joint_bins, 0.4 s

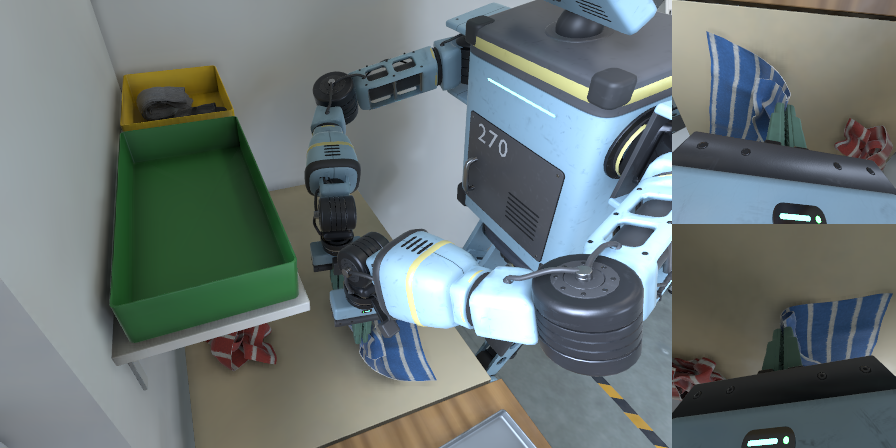R joints 87 18 -106 89 78 -70 -5, 430 -54 840, -2 1 -100, -98 18 2, 3. L joints 97 26 -111 94 85 -68 -30, 451 120 885, -1 1 -100, 99 -16 -1, 2. Torso joints 502. Base. Camera 669 521 1553, -29 -71 -65, -93 36 1

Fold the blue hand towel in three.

139 133 135 128 137 120 102 1 129 126 132 121 132 124 139 0 128 128 128 128
